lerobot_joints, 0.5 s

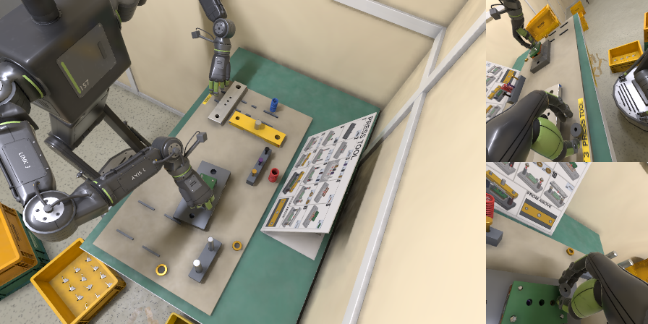R joints 82 32 -99 107 42 -84 101, 509 -116 87, 1 0 -100, 95 -32 1, 17, tips 14 30 124, 24 61 126, 6 63 125, -10 43 56, -22 42 51. L joints 58 93 -88 118 114 -40 -66, 303 328 44, 0 0 -100, -34 94 0, 36, tips 15 -21 125, 24 -72 126, 6 -72 125, -10 -40 66, -21 -39 60. Torso joints 475. Base. Camera 719 -380 972, -16 44 -88, 89 46 7
{"right_j1.pos": 82.0, "right_j2.pos": 32.5, "right_j3.pos": -99.4, "right_j4.pos": 107.4, "right_j5.pos": 41.7, "right_j6.pos": -84.0, "right_j7.pos": 100.8, "right_grip.pos": 18, "right_thumb_x.pos": 13.6, "right_thumb_y.pos": 30.0, "right_thumb_z.pos": 124.4, "right_index_x.pos": 24.4, "right_index_y.pos": 61.1, "right_index_z.pos": 126.2, "right_middle_x.pos": 6.3, "right_middle_y.pos": 62.6, "right_middle_z.pos": 124.8, "right_ring_x.pos": -10.4, "right_ring_y.pos": 43.0, "right_ring_z.pos": 56.1, "right_little_x.pos": -21.9, "right_little_y.pos": 41.6, "right_little_z.pos": 50.9, "left_j1.pos": 57.6, "left_j2.pos": 92.6, "left_j3.pos": -88.2, "left_j4.pos": 117.9, "left_j5.pos": 113.9, "left_j6.pos": -39.8, "left_j7.pos": -66.2, "left_grip.pos": 37, "left_thumb_x.pos": 15.4, "left_thumb_y.pos": -21.1, "left_thumb_z.pos": 124.6, "left_index_x.pos": 23.6, "left_index_y.pos": -72.2, "left_index_z.pos": 125.7, "left_middle_x.pos": 5.9, "left_middle_y.pos": -72.0, "left_middle_z.pos": 125.3, "left_ring_x.pos": -9.9, "left_ring_y.pos": -40.0, "left_ring_z.pos": 65.6, "left_little_x.pos": -21.4, "left_little_y.pos": -38.9, "left_little_z.pos": 59.5, "t1.pos": 475.1, "forward.pos": 0.0, "left.pos": 0.0, "turn_left.pos": 0.0}

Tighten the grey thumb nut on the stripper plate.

{"right_j1.pos": 80.8, "right_j2.pos": 28.5, "right_j3.pos": -97.5, "right_j4.pos": 104.2, "right_j5.pos": 43.5, "right_j6.pos": -92.5, "right_j7.pos": 108.9, "right_grip.pos": 2, "right_thumb_x.pos": 19.6, "right_thumb_y.pos": 49.0, "right_thumb_z.pos": 118.4, "right_index_x.pos": 22.1, "right_index_y.pos": 50.5, "right_index_z.pos": 122.9, "right_middle_x.pos": 6.1, "right_middle_y.pos": 55.2, "right_middle_z.pos": 121.8, "right_ring_x.pos": -10.5, "right_ring_y.pos": 43.3, "right_ring_z.pos": 55.9, "right_little_x.pos": -21.4, "right_little_y.pos": 41.6, "right_little_z.pos": 50.9, "left_j1.pos": 57.6, "left_j2.pos": 92.6, "left_j3.pos": -88.2, "left_j4.pos": 117.9, "left_j5.pos": 114.0, "left_j6.pos": -39.8, "left_j7.pos": -66.2, "left_grip.pos": 38, "left_thumb_x.pos": 15.6, "left_thumb_y.pos": -20.6, "left_thumb_z.pos": 124.6, "left_index_x.pos": 23.6, "left_index_y.pos": -73.0, "left_index_z.pos": 125.7, "left_middle_x.pos": 5.9, "left_middle_y.pos": -72.0, "left_middle_z.pos": 125.3, "left_ring_x.pos": -9.9, "left_ring_y.pos": -40.1, "left_ring_z.pos": 65.1, "left_little_x.pos": -21.3, "left_little_y.pos": -38.9, "left_little_z.pos": 59.6, "t1.pos": 474.9, "forward.pos": -0.2, "left.pos": 0.2, "turn_left.pos": 0.0}
